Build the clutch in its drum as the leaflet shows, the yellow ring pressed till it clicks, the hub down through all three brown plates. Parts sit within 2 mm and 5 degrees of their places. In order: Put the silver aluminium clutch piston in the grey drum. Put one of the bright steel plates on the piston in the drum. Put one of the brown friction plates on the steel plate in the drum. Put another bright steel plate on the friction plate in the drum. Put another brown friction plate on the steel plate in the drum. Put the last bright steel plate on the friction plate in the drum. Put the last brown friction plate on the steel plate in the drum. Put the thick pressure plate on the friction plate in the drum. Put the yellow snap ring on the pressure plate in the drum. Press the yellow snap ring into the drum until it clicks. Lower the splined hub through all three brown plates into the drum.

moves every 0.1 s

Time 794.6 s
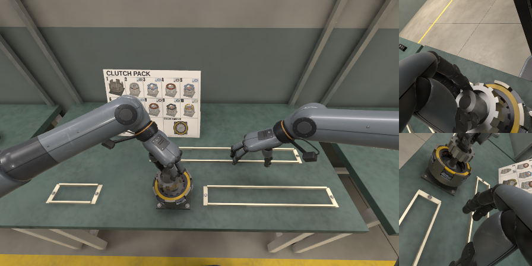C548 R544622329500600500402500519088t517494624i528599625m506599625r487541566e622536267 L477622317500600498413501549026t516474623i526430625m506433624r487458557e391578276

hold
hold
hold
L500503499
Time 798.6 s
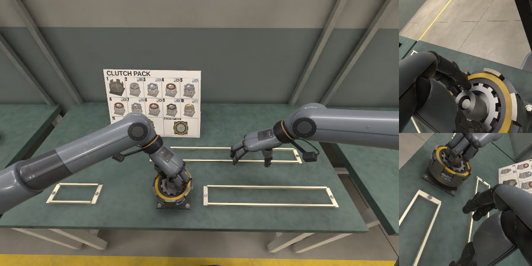C548 R544622329500600500402500519088t517494624i528599625m506599625r487541566e622536268 L478635317501600498413502549048t516486623i526421625m506421625r487460565e393583274

L500495500r500500502
L500485500
L494480501500498500500
L484482503500494500500
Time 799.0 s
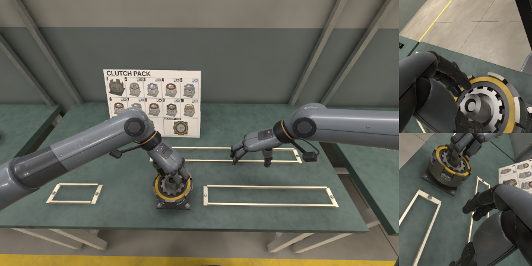C548 R544622329500600500402500519088t517494624i528599625m506599625r487541566e622536267 L477630317501600498412501548048t516486623i526421625m506421625r487460567e391581274

L472488506500489500500
L462493508500485500500
L456496508500484500500e477480472
L455496509500483500500
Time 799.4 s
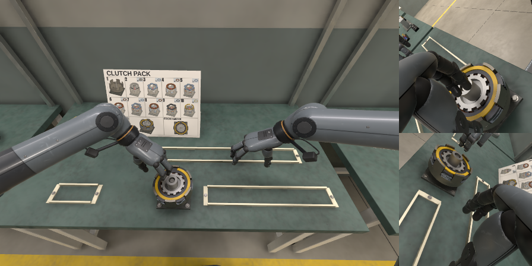C548 R544622329500600500402500519088t517494624i528599625m506599625r487541566e622536268 L462626320501600499404501529048t516486623i526421625m506421625r487460567e383575264

L455496510500483500500
L455497509500483500500
L455497509500483501500
L456496509500483501500
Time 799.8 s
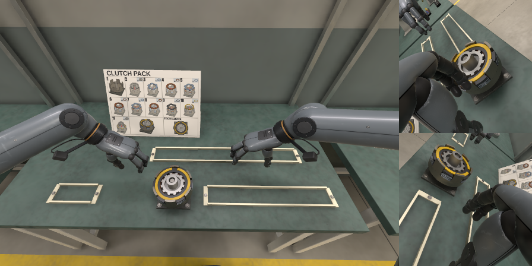C548 R544622329500600500402500519088t517494624i528599625m506599625r487541566e622536268 L442624325501600499400501504048t516486623i526421625m506421625r487460567e376566252

L455496510500482501500
L455497510501483501500
L460497509501485500500
L465497507500486500500e497482488
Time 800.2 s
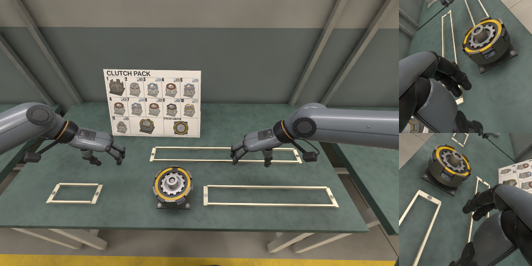C548 R544622329500600500402500519088t517494624i528599625m506599625r487541566e622536268 L424623329501600500402501479048t516486623i526421625m506421625r487460567e373559244

L473497506500489501500
L480498504500493501500
L488499503500496500500
L495500501500498500500
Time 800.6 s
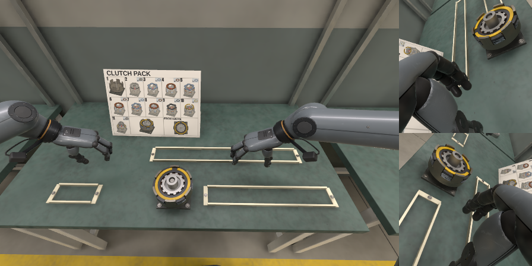C548 R544622329500600500402500519088t517494624i528599625m506599625r487541566e622536268 L415622331500600500406500467048t516486623i526421625m506421625r487460567e373554241

hold
hold
hold
hold
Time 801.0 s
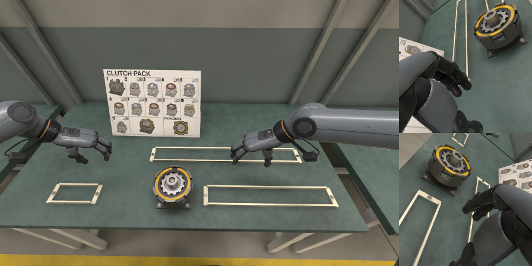C548 R544622329500600500402500519088t517494624i528599625m506599625r487541566e622536268 L414622331500600500406500466048t516486623i526421625m506421625r487460567e373554241

hold
hold
hold
hold
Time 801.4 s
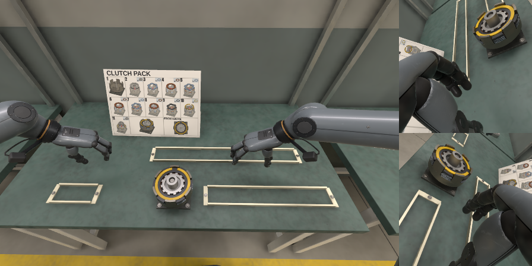C548 R544622329500600500402500519088t517494624i528599625m506599625r487541566e622536267 L414622331500600500406500466048t516486623i526421625m506421625r487460567e373554241

hold
hold
hold
hold
hold
hold
hold
hold
hold
hold
L500500500
hold
hold
hold
L500500500
hold
hold
hold
hold
hold
L500500500
done
